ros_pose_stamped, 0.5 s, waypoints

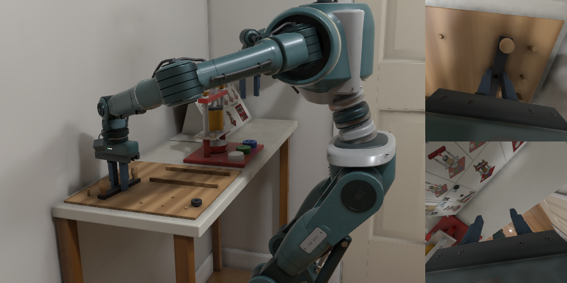R 348 -370 152, 0 0 -100, -48 -88 0, 59. L 498 325 21, 0 0 -100, 99 -14 0, 22. Base. Camera -170 1353 455, 35 -90 -26, -93 -36 -3
right_pose: {position: {x: 0.3485, y: -0.3700, z: 0.1520}, orientation: {x: -0.969, y: 0.248, z: -0.002, w: 0.000}}
right_gripper: {position: 0.0591}
left_pose: {position: {x: 0.4985, y: 0.3246, z: 0.0213}, orientation: {x: 0.756, y: 0.654, z: -0.001, w: 0.000}}
left_gripper: {position: 0.0216}
base: {forward: 0.0000, left: 0.0000, turn_left: 0.000}

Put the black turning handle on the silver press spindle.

right_pose: {position: {x: 0.3482, y: -0.3699, z: 0.1519}, orientation: {x: -0.969, y: 0.248, z: -0.002, w: 0.000}}
left_pose: {position: {x: 0.4629, y: 0.1868, z: 0.1619}, orientation: {x: 0.734, y: 0.679, z: 0.002, w: 0.000}}
left_gripper: {position: 0.0003}
base: {forward: 0.0000, left: 0.0001, turn_left: 0.000}
